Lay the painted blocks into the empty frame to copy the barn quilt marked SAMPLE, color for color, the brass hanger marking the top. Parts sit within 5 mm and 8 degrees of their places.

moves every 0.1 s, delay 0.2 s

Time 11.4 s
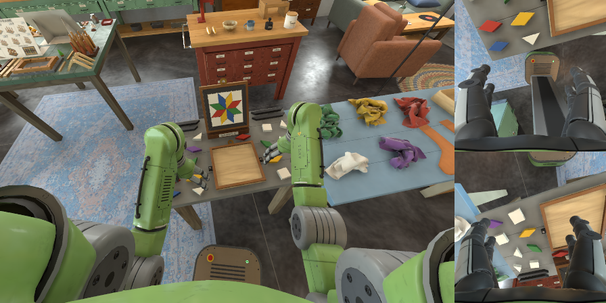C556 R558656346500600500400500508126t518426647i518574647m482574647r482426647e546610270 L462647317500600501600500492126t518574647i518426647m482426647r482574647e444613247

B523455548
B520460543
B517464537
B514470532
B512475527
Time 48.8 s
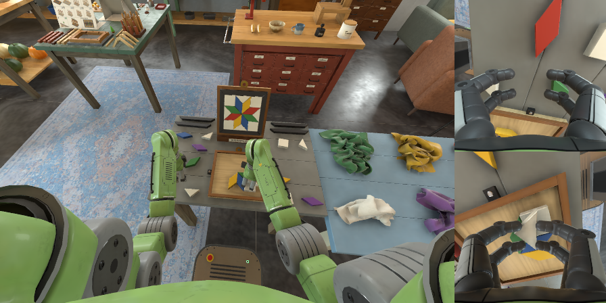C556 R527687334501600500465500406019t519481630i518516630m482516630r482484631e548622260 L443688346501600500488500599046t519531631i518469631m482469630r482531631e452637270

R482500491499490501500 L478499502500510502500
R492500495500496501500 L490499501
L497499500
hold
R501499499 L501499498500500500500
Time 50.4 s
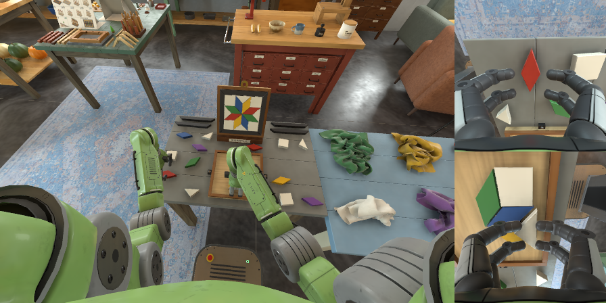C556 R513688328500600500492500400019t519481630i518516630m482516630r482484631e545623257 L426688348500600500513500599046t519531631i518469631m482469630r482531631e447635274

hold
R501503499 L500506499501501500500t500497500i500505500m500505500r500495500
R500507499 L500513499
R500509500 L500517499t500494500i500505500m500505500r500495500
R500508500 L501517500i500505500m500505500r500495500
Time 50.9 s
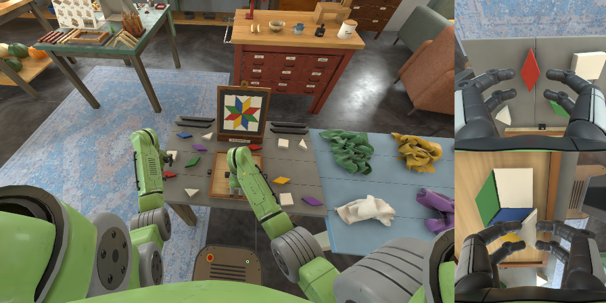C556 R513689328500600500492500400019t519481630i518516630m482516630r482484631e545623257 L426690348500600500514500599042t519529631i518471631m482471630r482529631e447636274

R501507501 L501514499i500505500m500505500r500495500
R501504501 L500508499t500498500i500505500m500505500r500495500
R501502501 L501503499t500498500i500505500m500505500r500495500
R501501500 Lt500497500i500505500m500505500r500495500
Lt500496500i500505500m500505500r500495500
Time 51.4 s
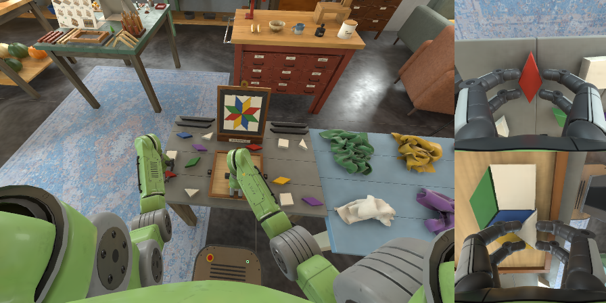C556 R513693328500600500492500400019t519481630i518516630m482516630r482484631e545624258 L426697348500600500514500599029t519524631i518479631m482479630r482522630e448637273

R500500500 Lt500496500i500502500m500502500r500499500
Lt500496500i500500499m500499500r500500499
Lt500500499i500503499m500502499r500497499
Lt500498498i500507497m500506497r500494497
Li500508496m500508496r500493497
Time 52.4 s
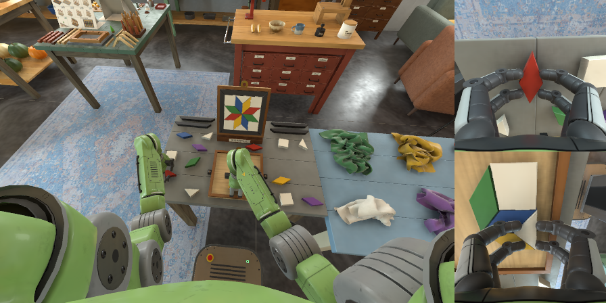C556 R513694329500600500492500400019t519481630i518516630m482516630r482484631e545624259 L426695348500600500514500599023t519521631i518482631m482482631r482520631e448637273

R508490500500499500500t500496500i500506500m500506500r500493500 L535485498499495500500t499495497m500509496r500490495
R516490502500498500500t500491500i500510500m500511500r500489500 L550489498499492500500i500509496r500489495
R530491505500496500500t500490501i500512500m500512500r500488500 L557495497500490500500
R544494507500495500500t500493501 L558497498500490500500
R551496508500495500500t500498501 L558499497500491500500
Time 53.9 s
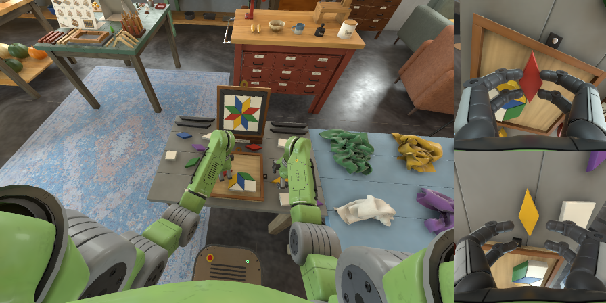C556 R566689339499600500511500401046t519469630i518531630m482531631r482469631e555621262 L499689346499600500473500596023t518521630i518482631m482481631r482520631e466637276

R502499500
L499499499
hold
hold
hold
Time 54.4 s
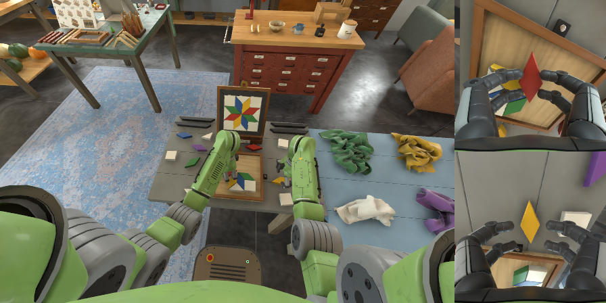C556 R570689340500600500512500401046t519469630i518531630m482531631r482469631e557620264 L502689346500600500471500596023t518521630i518482631m482481631r482520631e469636277

hold
R498499499
L499500500
R498499499
hold
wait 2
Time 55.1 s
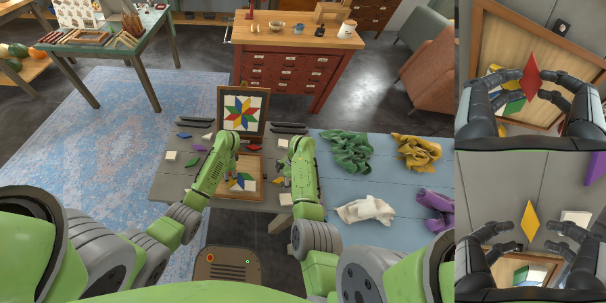C556 R569689340500600500512500401046t519469630i518531630m482531631r482469631e556620264 L502689346500600500471500596023t518521630i518482631m482481631r482520631e468636277

R500507499500499500500t500506500i500495500m500495500r500505500 L500503498500498500500
R500514499 L500506498500496500500
R499517499i500495500m500495500r500505500 L500508498
R499516499t500503500i500495500m500495500r500505500 L500507498t501495498i499509496m499510495r499489494
R499513499i500495500m500495500r500505500 L500506498
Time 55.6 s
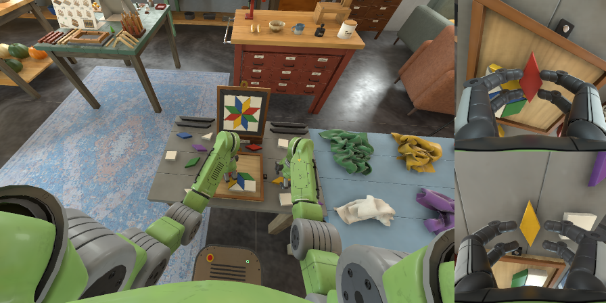C556 R569693340500600499513499401037t519474630i518527630m482527630r482473631e556621264 L502691346500600500468500595023t518521630i518482631m482481631r482520631e468637277

R500508499i500495500m500495500r500505500 L501504498
R500504499t500502500i500495500m500495500r500505500 L501502498
Rt500503500i500495500m500495500r500505500 L500501498
Rt500503500i500495500m500495500r500505500 L499501498
R499499499t500504500i500501500m500501500r500501500
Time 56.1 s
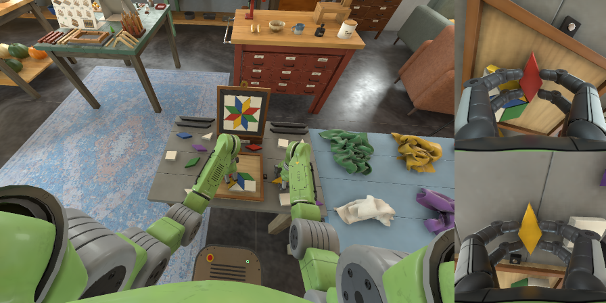C556 R569698340500600500513500401027t519477630i518520630m482520630r482480631e557623264 L503693345500600500468500595023t519520630i518482631m482482631r482520631e468637277

Rt500504500i500501500m500501500r500501499
Rt500500499i500497499m500497499r500503498 L500499499
Rt500501498i500493497m500492497r500506497
Rt500502498i500491496m500491496r500508496
R500498499i500492497 Lt500497499i499507497m499508496r499491496
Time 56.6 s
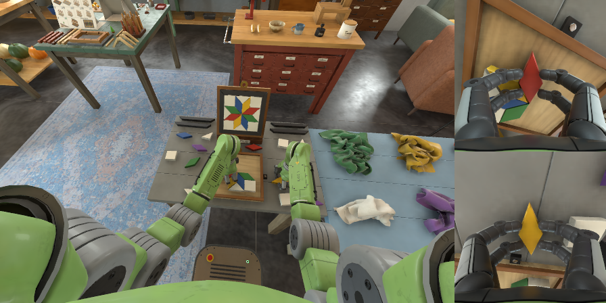C556 R569698340500600500513500401023t519480630i518519631m482519631r482481631e557623264 L503694345500600500468500595023t519520630i518482631m482481631r482520631e468637276

R500491499 Lt500499500i500502499m500503499r500497499
R498483500501499500500 Lt500501500i500499500m500499500r500501500
R493479502501496500500 L499496499t500502500i500498500m500498500
R486480504500492500500 L498492500t500503500i500497500m500497500r500502500
R474484510499486500500 L493489502501498500500t500506500i500493500m500493500r500506500
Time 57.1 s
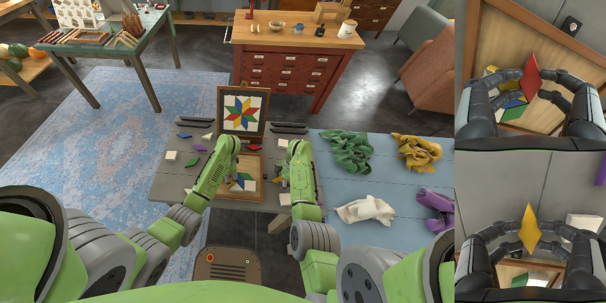C556 R568693340500600501514501401023t519480630i518519631m482519631r482480631e556622263 L503694345500600500468500595023t519521631i518482631m482481631r482520631e468637276

R463489516499480500500i500492496r500510496 L484489506501496500500t500510501i500488500m500489500r500510500
R456495518500476500500m500491496 L469492513500494500500t499507500
R455498518500475500500t499504498i500491496r500511495 L455494519500491500500i500494499
R455499518500475501500i500490496m500490496 L449496522500489500500
R456499518500476501500t500505498 L448498522500489500500
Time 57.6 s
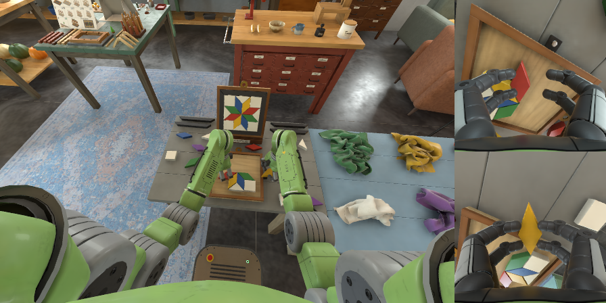C556 R552688347500600500545500411023t519480630i518519631m482519631r482480631e553619269 L494689349500600500461500592045t519531631i518470631m482470631r482530631e466637277

R456499518501476501500 L449500521500490500500
R457500517501476501500m500490495 L450500521500490500500
R460501516501477501500 L454499519500490501500
R466501514501480500500 L459499517500491501500
R476501510501486500500 L471499511501494501500
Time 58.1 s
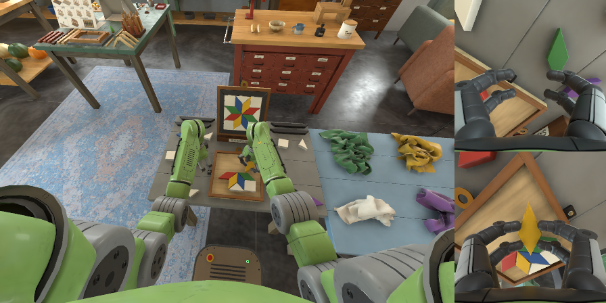C556 R529688356500600499579499438023t519480631i518519631m482518631r482480631e545616280 L467689361501600500444501583046t518531631i518469630m482469631r482531631e459635283

R486500505501492501500 L483499507501497501500
R494500501501496501500 L493499502
L498498500500499501500
R501499499
hold
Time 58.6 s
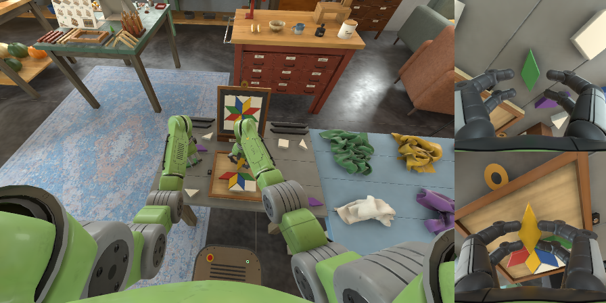C556 R520689360500600500589500455023t519480631i518519631m482519631r482480631e540614286 L456689365500600500438500579046t518531631i518469630m482469631r482531631e455633288

hold
hold
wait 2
R501499498 L501499498
hold
hold
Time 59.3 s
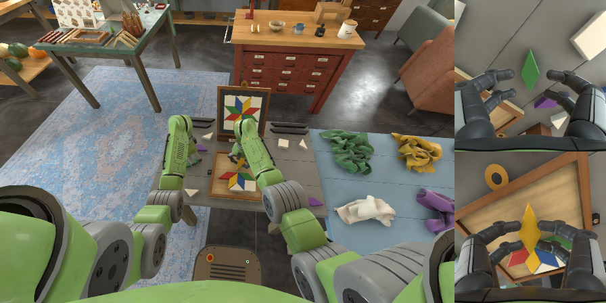C556 R520689360500600500589500454023t519480631i518519631m482519631r482480631e540614286 L456689365500600500438500578046t518531631i518469630m482469631r482531631e455633288

L501499499
hold
R501500499 L501500499t500499500i500502500m500503499r500497499
R501503498500501500500 L500506499t500497500i500505500m500506499r500494499
R501506498 L500512499t500493500
R501510498500501500500 L501517499500499500500i500505500m500505500r500495500
R501511498 L501517500i500505500m500505500r500495500
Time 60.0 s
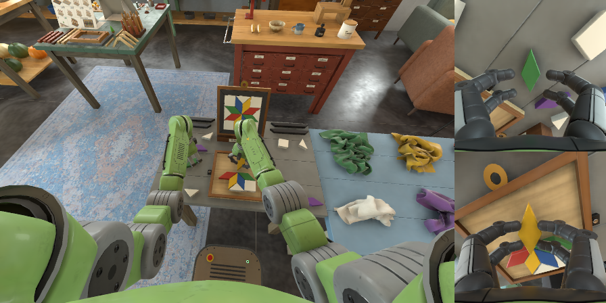C556 R520689360500600500589500454023t519480631i518519631m482519631r482480631e540614286 L456690365500600500438500578043t518530631i518471630m482472631r482529631e455633288

R502509497 L501514499t500498500i500505500m500505500r500495500
R502505497 L500508499t500498500i500505500m500505500r500495500
R501502497 Lt500498500i500505500m500505500r500495500
R501501497 L500500499501500500500t500497500i500505500m500505500r500495500
L500499499t500496500i500505500m500500501r500500501
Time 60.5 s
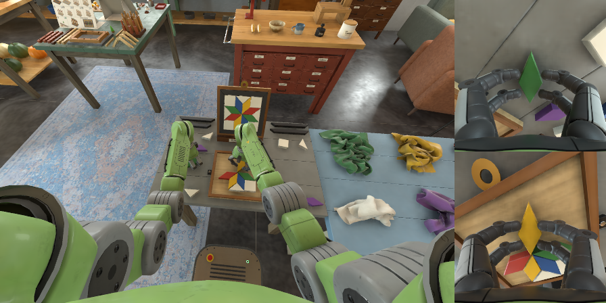C556 R521694359500600500588500453023t519480631i518519631m482519631r482480631e541616286 L456698365500600499437500578029t518523631i518478630m482479630r482521630e455634288

Lt500496500i500499500m500499500r500501500
Lt500499498i500503498m500503498r500497498
Lt500498498i500506497m500507497r500493497
Lt500498498i500507497r500493497
hold
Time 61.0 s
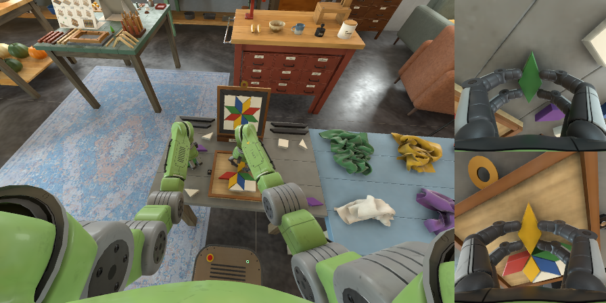C556 R521695359500600500588500453023t519480631i518519631m482519631r482480631e541616286 L456698365500600500437500578024t518520631i518480631m482481631r482519631e455634288

Rt500503498i500493496m500493496r500509496 L501498499
Rt500501500i500497499m500497499r500503499 L501490499
Rt500499500i500501500m500501500r500499500 L501482499
R500496499t500498500m500502500 L506479498500504500500
R502490498t500498500i500503500m500503500r500498500e501493501 L513480496500509500500t500497498i500507497m500507497r500492496e502499502
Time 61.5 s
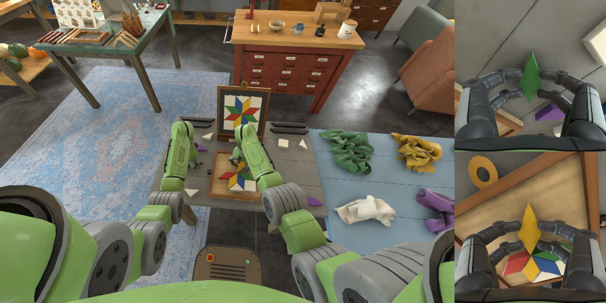C556 R521695359500600500588500453023t519480631i518519631m482518631r482480631e541616286 L456697365500600500437500578024t518521630i518481630m482481631r482519631e455634288

R508476495500501500500t500495500i500507500m500507500r500495500 L525484493500518500500
R518465491500502500500t500490501i500511499m500511499r500490499 L536488492500525500500t500496498i500508496m500508496r500491496
R535467484500504500500t500488505i500515505m500515505r500486505 L542494490500529500500i500509496m500509496r500490495
R550477477499506500500t500488509i500514509m500514509r500486509 L543497489500530500500
R557489474499507500500t500493507 L542499489500530500500
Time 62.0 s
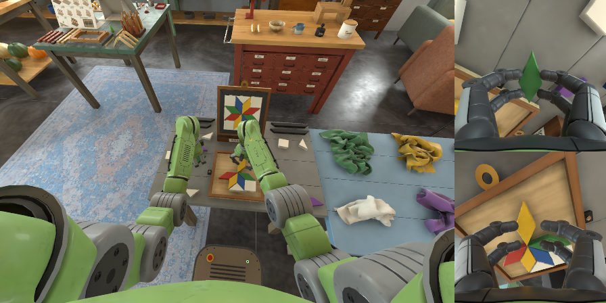C556 R524686357500600501588500452036t519474631i518525631m482525631r482475631e543613282 L466688363500600501457499590024t518521630i518481630m482481631r482519631e459634286

R558496474499508500500 L542499490500529500500
R557500474499507499500 L541501491499529500500
R556500474499507499500 L540501491500529499500
R552500476499507499500 L537501491500527499500
R546500478499506499500 L533502491500524499500
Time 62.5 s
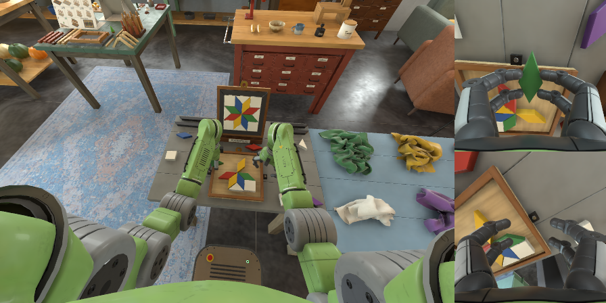C556 R551680346499600501581501442061t519462640i518539640m482539640r482461640e552614268 L488687359499600500509500600024t518521630i518481630m482481631r482519631e465633285

R533500484499504499500t500499500e507503492 L524501494500517499500
R520500490e504503496 L514501496500510499500
R509500495499501499500e502502499 L506500498500505500500
R503499498
hold
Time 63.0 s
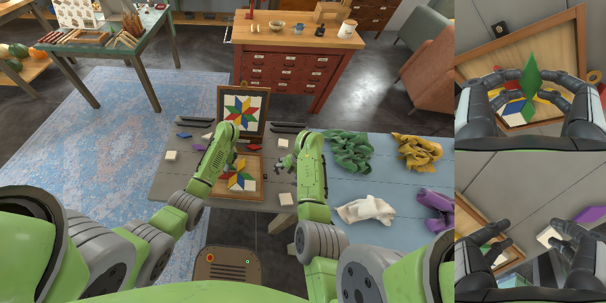C556 R571679337499600500576501435062t519462640i518539640m482539640r482461640e556615261 L502688356500600500545500589024t518521630i518481630m482481631r482519631e470632286

hold
hold
hold
hold
hold
R499500499 L498499500
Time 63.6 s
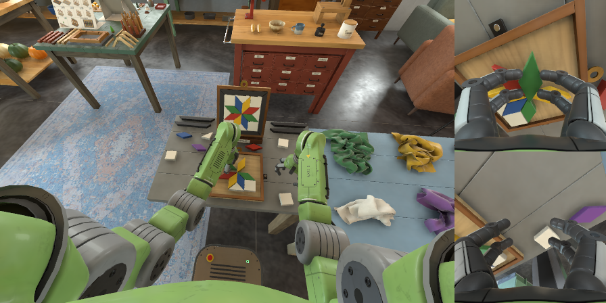C556 R573679337500600500576500435062t519461640i518539640m482539640r482461640e557615261 L503688356500600500546500589024t518521630i518481630m482481631r482519631e471632286

hold
L499499499
R499499499
hold
L500501499500499500500
L500505499500497499500
L501508498
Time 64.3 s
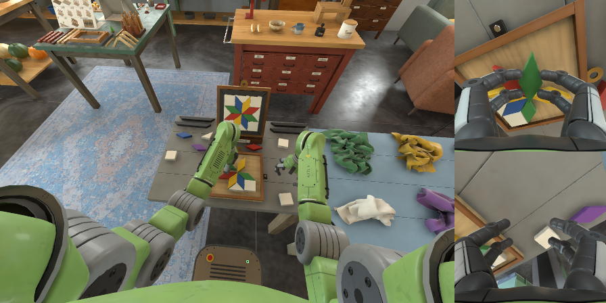C556 R572679337500600500576500435062t519461640i518539640m482539640r482461640e557615261 L503688356500600500546500589024t518521630i518481630m482481631r482519631e471632286

L500508498
L500506497
L501505497501500500500
L501503497
L500502498
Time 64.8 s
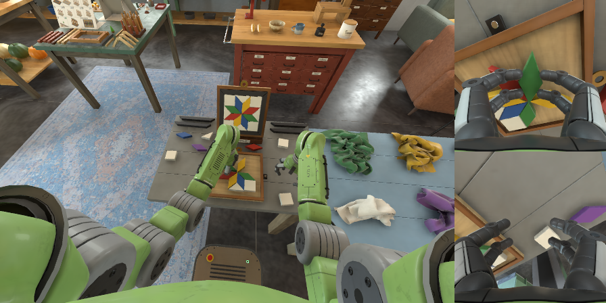C556 R572679337500600500576500435062t519461640i518539640m482539640r482461640e557615261 L503692355500600500544500590024t518521630i518481630m482481631r482519631e471633285

L500501498
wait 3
Lt500498499i500505498m500505498r500494497
R499498499 L499498499t500499500i500501500m500501500r500499500
L499495499t500501500i500499500m500499500r500501500
R500500499 L498491499500499500500t500502500i500498500m500498500r500502500
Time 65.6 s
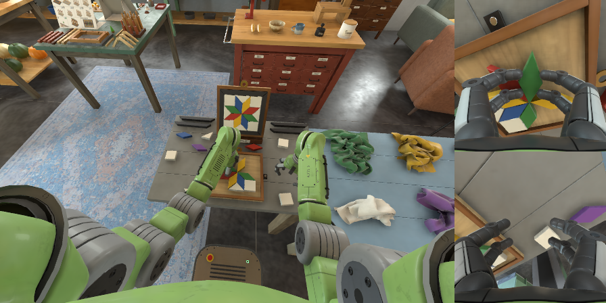C556 R572679337500600500576500435062t519461640i518539640m482539640r482461640e557615261 L504693354500600500544500590024t518521630i518481630m482481631r482519631e471633284

L492484496t500503500i500497500m500497500r500503500
L483479493500498500500t500506500i500493500m500492500r500507500
L467482487500495500500t500506500i500492500m500492500r500508500
L453487482499493500500
R498499499501501500500 L445494479499492500500
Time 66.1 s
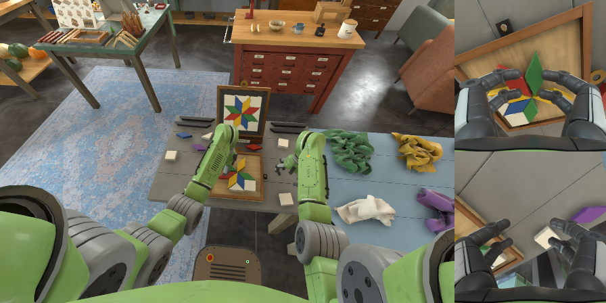C556 R572679337500600500576500435062t519461640i518539640m482539640r482461640e557615261 L500687353500600501542499591031t518524630i518478631m482478631r482523631e469633282

L444498479499492501500
R499499499500500500500 L444500478499492501500
L444500479499492501500
L444501479500492501500
L444501479500492501500
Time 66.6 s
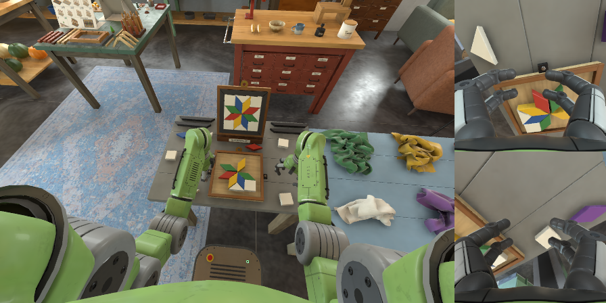C556 R572679337500600500575500434062t519461640i518539640m482539640r482461640e557615261 L474683344501600501530499596042t518529630i518472631m482472631r482529631e459637269

L445500478499492501500
L445500479499492501500
L449501480499492501500
L455500483500493501500
L468500488500496501500
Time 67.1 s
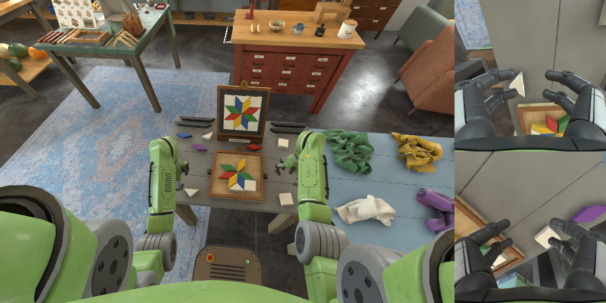C556 R572679337500600500576500434062t519461640i518539640m482539640r482461640e557615261 L446684333501600500515499599042t518529630i518472631m482472631r482529631e453638258

L481500492499498501500
L491500496499499501500
L496500498
hold
hold
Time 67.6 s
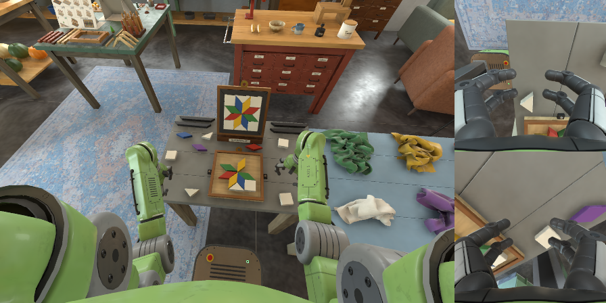C556 R572679337500600500576500434062t519461640i518539640m482539640r482461640e557615261 L431684328501600500508500600042t518529630i518472631m482472631r482529631e453638256

hold
B495500500
B483500500
B467500500
B457500500
B456500500
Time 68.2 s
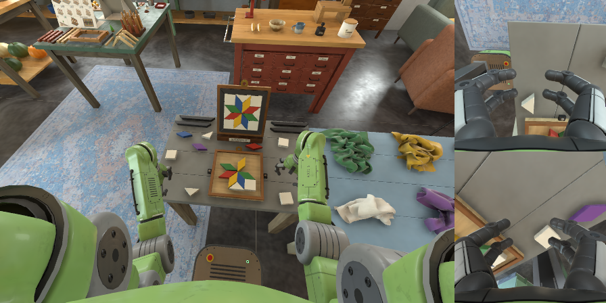C556 R572680336500600499576500434062t519461640i518539640m482539640r482461640e557615259 L431684326500600499508501600042t518529630i518472631m482472631r482529631e452637253

R500497495 B466500500
B483500500
hold
hold
L501503507
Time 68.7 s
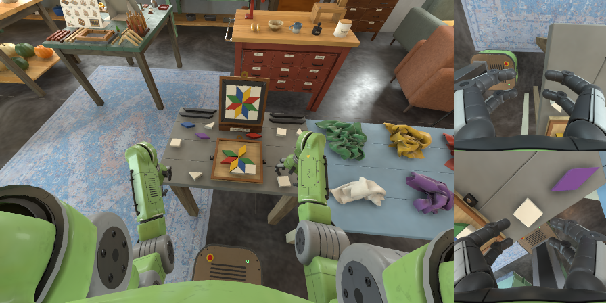C555 R573678340500600501575501434062t519461640i518539640m482539640r482461640e558615267 L431683330500600501508499600042t518529630i518472631m482472631r482529631e453638261

hold
hold
hold
hold
hold
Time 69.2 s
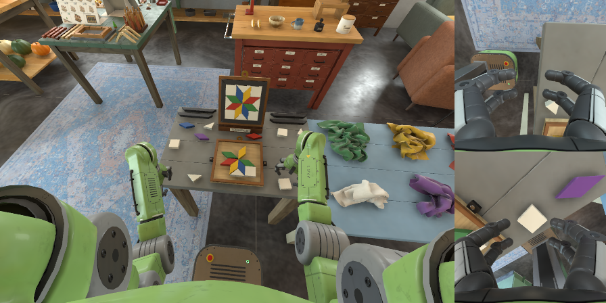C556 R572679336500600500576500434062t519461640i518539640m482539640r482461640e557615259 L431684326500600500508500600042t518529630i518472631m482472631r482529631e452637253

hold
hold
R500507500
R500512498
R501514498
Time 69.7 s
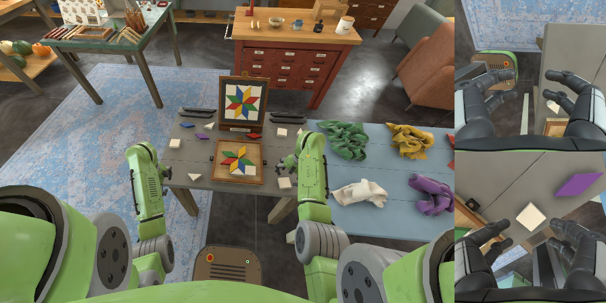C556 R572679337500600500576500434062t519461640i518539640m482539640r482461640e557615261 L431684327500600500508500600042t518529630i518472631m482472631r482529631e452637255

R501512500
R501508500
R500504500
hold
hold
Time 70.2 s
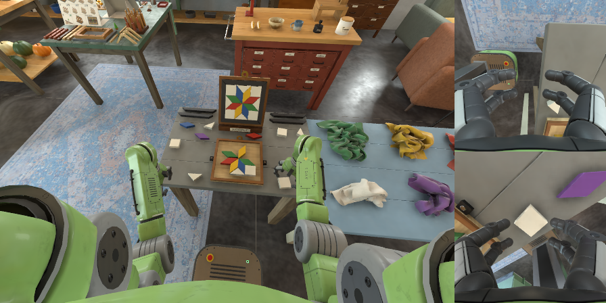C556 R573686338500600500576500434062t519461640i518539640m482539640r482461640e557617262 L431684328500600500508500600042t518529630i518472631m482472631r482529631e452638256

hold
hold
hold
hold
R501500499
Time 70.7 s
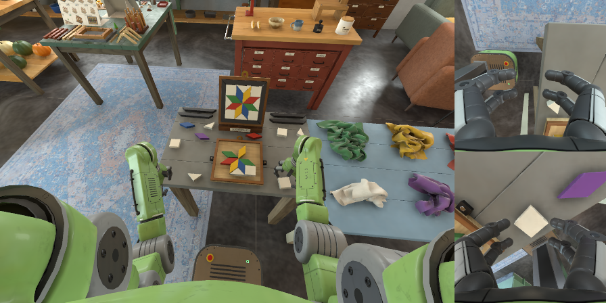C556 R573686337500600500576500434062t519461640i518539640m482539640r482461640e557617262 L431684328500600500508500600042t518529630i518471631m482472631r482529631e453638256

hold
hold
hold
R500508499t500504495i500495493m500495493r500505493
R500517499t500505493
R501522498i500495493m500495493r500504493
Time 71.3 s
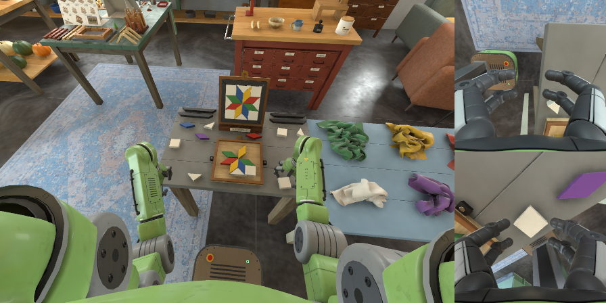C556 R573686337500600500576500434061t519462640i518539640m482539640r482461640e557617262 L431684328500600500508500600042t518529630i518471631m482472631r482529631e452638255

R501522498i500496496m500495496r500504496
R500518498t500501498i500495497m500495497r500505497
R500511499i500496499m500496499
Rt500502498i500495499m500495499r500504499
R500501499t500503499i500495500m500495500r500505500
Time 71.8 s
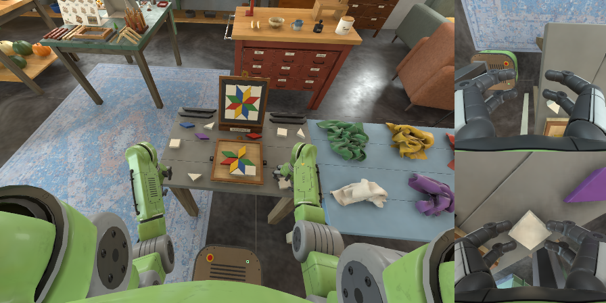C556 R573697337500600500576500434047t519467632i518530631m482530631r482470631e557621263 L431684328500600500508500600042t518529630i518472631m482472631r482529631e452638255

Rt500504499i500495500m500495500r500505500
Rt500504500i500501500m500500501r500500499
Ri500499499m500499499r500502499
Rt500504499i500495498m500495498r500505498
Rt500506498i500491497m500491496r500508498
Rt499507497i500489496m500489495r500510497
R500498499m500489496
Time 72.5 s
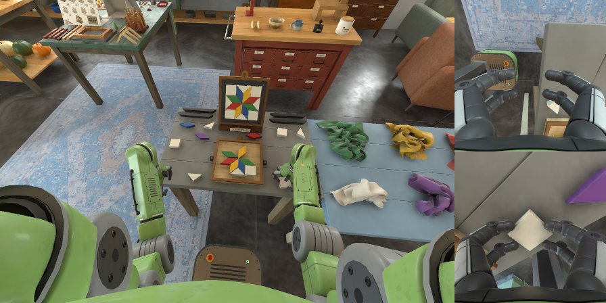C556 R573697337500600500576500434041t519471631i518528631m482527631r482472630e558621263 L431684328500600500508500600042t518529630i518471631m482472631r482529631e452638255

R500491499
R499483499t500507497
R492479501500501500500
R483479504
R467484507500502500500
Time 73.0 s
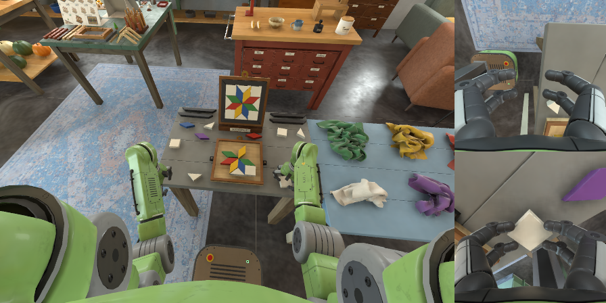C556 R573693337500600500575500434041t518470631i518528631m482527631r482472631e557620262 L431684328500600500508500600042t518529630i518472631m482472631r482529631e452638255

R452490510500503500500
R444494512500504500500
R443497513500504501500
R444499512500503501500
R444500512500503501500
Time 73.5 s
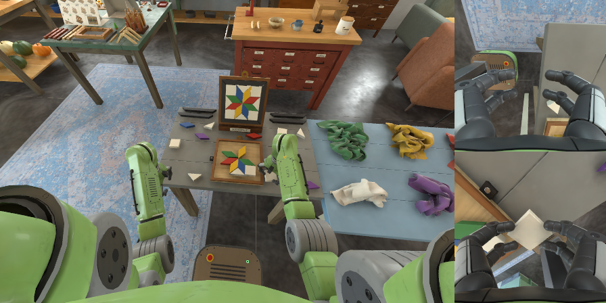C556 R551687342501600500572500431041t519470631i518527631m482527631r482472631e553619264 L431684328500600500508500600042t518529630i518472631m482472631r482529631e453638256

R444499512500503501500
R444499512500504501500
R444500512501504501500e478493522
R445502512501503501500
R449502511501503501500
